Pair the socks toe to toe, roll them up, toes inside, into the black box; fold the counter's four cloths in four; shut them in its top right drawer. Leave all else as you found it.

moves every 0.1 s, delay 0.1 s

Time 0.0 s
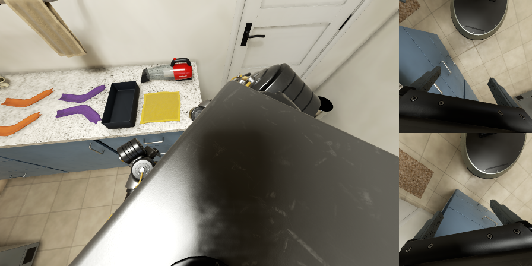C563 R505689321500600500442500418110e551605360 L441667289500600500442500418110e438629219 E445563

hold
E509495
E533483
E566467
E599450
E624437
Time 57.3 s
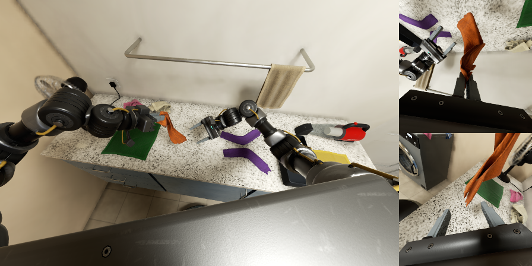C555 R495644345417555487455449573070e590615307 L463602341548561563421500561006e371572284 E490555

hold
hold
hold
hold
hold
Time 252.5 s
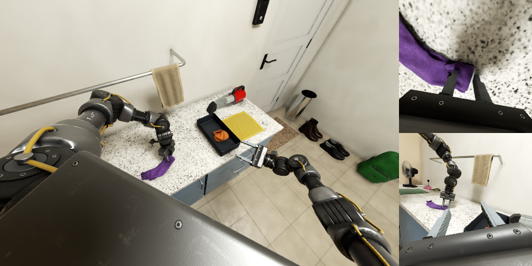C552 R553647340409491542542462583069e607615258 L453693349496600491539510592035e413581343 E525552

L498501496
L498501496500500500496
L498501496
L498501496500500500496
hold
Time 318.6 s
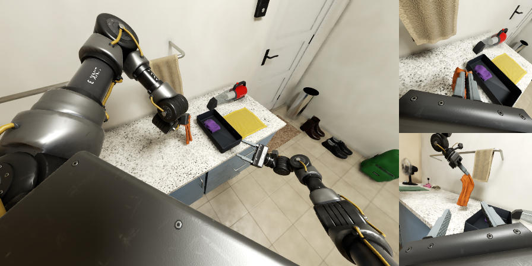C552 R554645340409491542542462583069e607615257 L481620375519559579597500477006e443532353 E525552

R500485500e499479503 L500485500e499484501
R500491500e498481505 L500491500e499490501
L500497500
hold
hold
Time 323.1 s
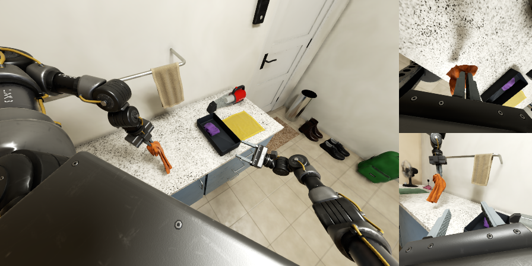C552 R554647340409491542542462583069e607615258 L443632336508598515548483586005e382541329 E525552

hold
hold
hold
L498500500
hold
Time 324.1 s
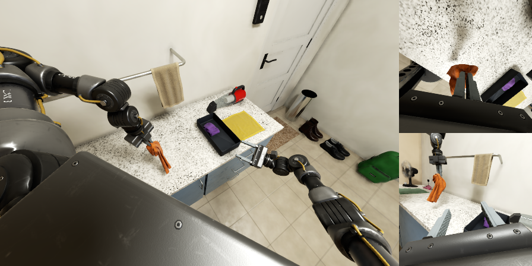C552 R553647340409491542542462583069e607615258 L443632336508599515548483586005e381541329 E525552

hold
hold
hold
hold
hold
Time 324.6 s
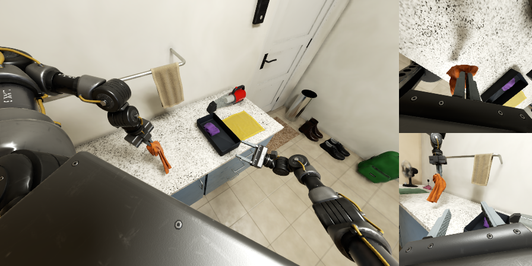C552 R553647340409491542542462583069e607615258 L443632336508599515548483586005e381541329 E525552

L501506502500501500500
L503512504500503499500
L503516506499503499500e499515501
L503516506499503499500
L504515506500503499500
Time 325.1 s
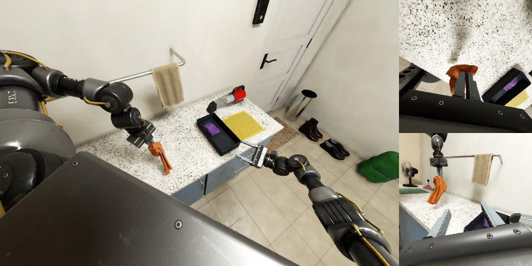C552 R553647340409491542542462583069e607615258 L444636337509599514550483585005e382544330 E525552

L505515507
L507515508500501500500
L508515509
L509515511
L509516511
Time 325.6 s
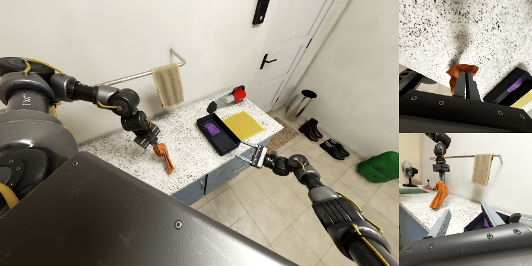C552 R553647340409491542542462583069e607614259 L447645342510599514553483583005e385549333 E525552

L508517511
L508517512
L509518513
L511519513e516507511
L511519513500500500500
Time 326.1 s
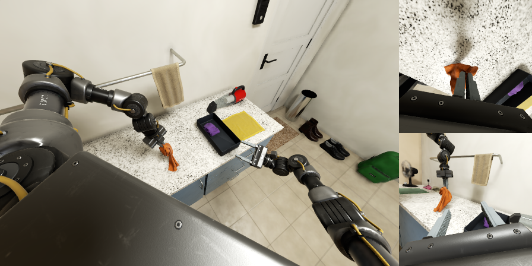C552 R553647340409491542542462583069e607614259 L451654348510599513553483583005e392553338 E525552

L511518514499500501500
L511518514498500501500
L511518515498500501500
L511518515498500502500
L511518514498500502500
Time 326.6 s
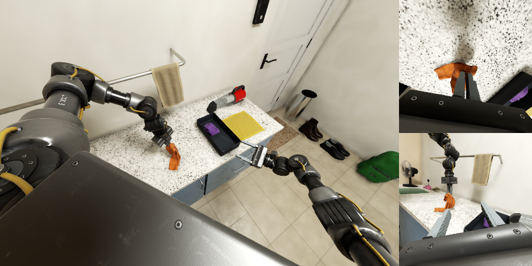C552 R553647340409491542542462583069e607615258 L457664356508599511553486583005e402558344 E525552

L511518514498500502500
L511517514498500502500
L511516514498500502500
L510516513498500502500
L510515513498500502500
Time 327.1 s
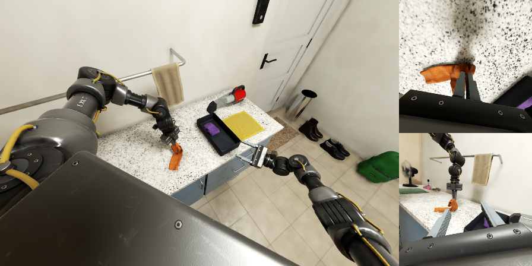C552 R553647340409491542542462583069e607615258 L463675364504600506554492584005e417565349 E525552

L510514513497500502500e524507505
L509513512497500502500e523507504
L509512512498500502500e522507503
L508512511498500502500
L508512510498500502500
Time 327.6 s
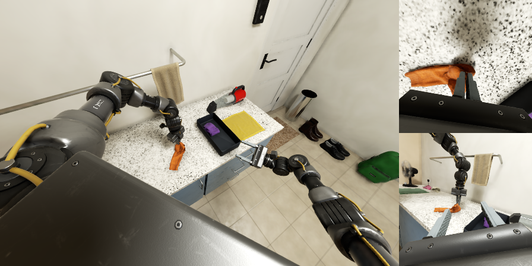C552 R553647340409491542542462583069e607615258 L468682370501600502554498584005e427568351 E525552

L508511509497500503500
L507510510496500503500
L507510510495500503500
L506510508496499504500
L504505505
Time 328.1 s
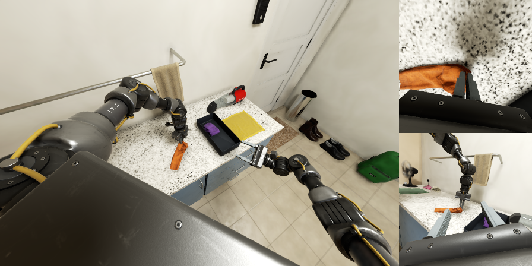C552 R553647340409491542542462583069e607615258 L472688375497600495554506584005e441574351 E525552

L501502501499500501500
L499500500
hold
L500500500500500500517
hold
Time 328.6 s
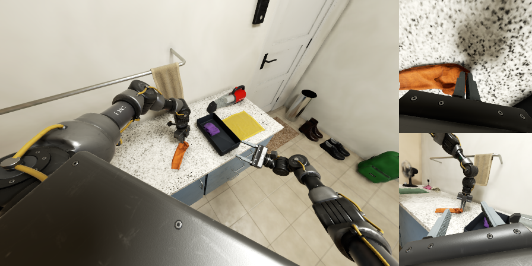C552 R553647340409491542542462583069e607615258 L473689377494600493554509584005e446576351 E525552

hold
hold
L500499499
hold
L500499500
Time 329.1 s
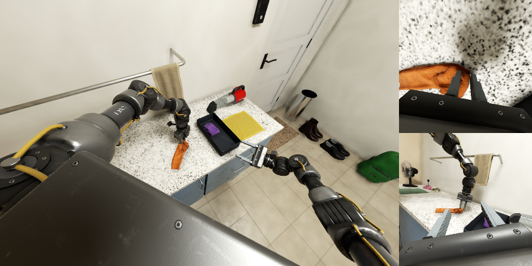C552 R553647340409491542542462583069e607615258 L473689377494600493554509584022e446576351 E525552

L500499500
hold
L500499500
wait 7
L500491499501500499522
L500483498502500498500
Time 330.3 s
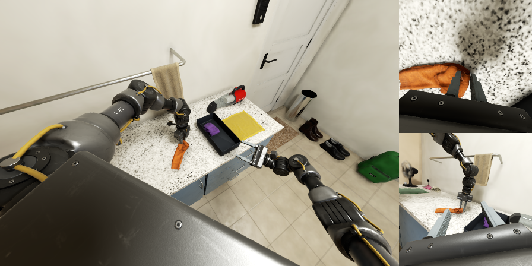C552 R553647340409491542542462583069e607615258 L473688377494600493554509584022e445576351 E525552

L499480495503499498500
L499483490502498499500
L500489482501496499500
L500494475501494499500
L499497470502493499500e483496499
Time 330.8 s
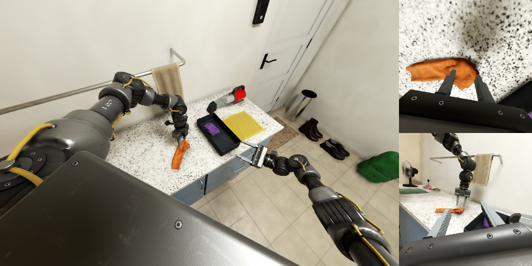C552 R553647340409491541542462583069e607615258 L473680371497600497550504586044e436569352 E525552

L499497468502493499500
L499496466501493499500
L499496466501492499500
L497499466501492499500
L495502468500492499500
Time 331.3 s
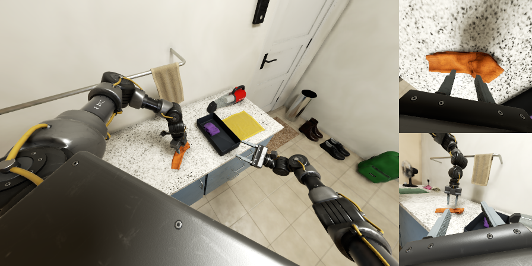C552 R553647340409491541542462583069e607615258 L472678354499600500538500593044e427568351 E525552

L492505471500493500500
L490507473500494500500
L489508474500494500500
L490507477500494500500e494507496
L491507479500494500500
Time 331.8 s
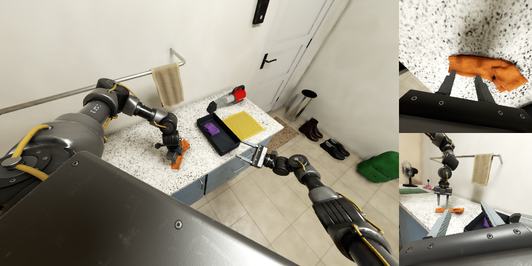C552 R553647340409491541542462583069e607615258 L468681339500600500526500597044e421573348 E525552

L493505482499495500500
L495503488
hold
hold
hold
L500502500504500499492
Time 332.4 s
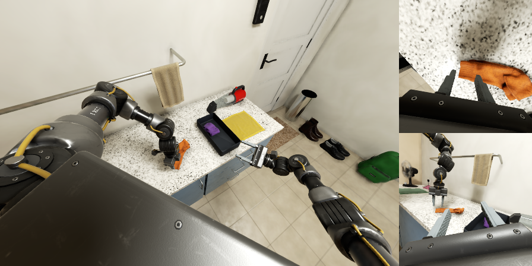C552 R553647340409491542542462583069e607615258 L465683333500600500520500598044e419575347 E525552

L500504499508500498500
L499506498510500498500
L499506499511500498500
L500506498513500497500
L501507498514500497500
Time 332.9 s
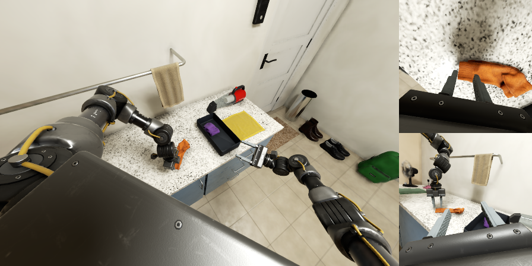C552 R553647340409491542542462583069e607615258 L465685332502599513520487597036e417579345 E525552

L500508498512500497500
L500508499511500497500
L500508500509500498500
L500508500507500499500
L500506501
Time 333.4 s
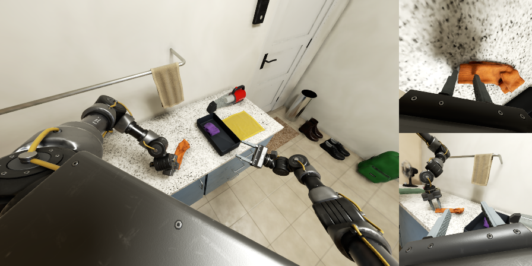C552 R553647340409491542542462583069e607615258 L465690332507594534519465592036e414588340 E525552

hold
hold
hold
L501500502
L501500506
L502500509
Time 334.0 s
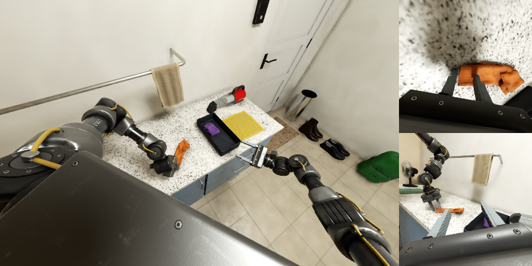C552 R553647340409491542542462583069e607615258 L465691332507593536519463591036e414588340 E525552

L502500510
L503500511
L503500510
L502500509
L502500508
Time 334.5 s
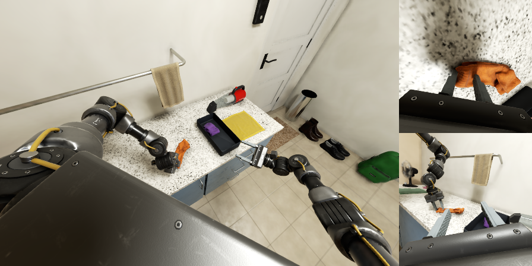C552 R553647340409491542542462583069e607615258 L466691337507593536519463591036e414587341 E525552

L501500505
hold
L500500500
hold
hold
L500501500496500501500
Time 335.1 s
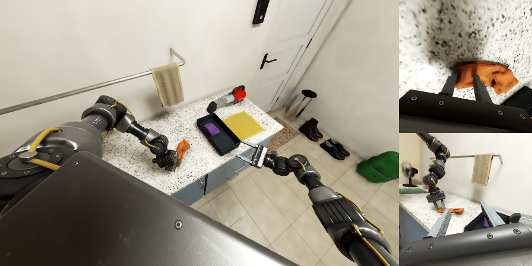C552 R553647340409491542542462583069e607615258 L467691339507593536519463591036e414586341 E525552

L500503500491500502500
L501503501488500502500
L500503501486500503500
L500503501486500503500
L500503500486500503500
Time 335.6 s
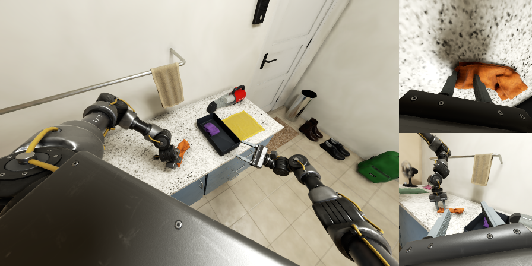C552 R553647340409491542542462583069e607615258 L467692340504598521520479596036e417584343 E525552

L500502500487500503500
L500502500489500503500
L500501500493500502500
hold
hold
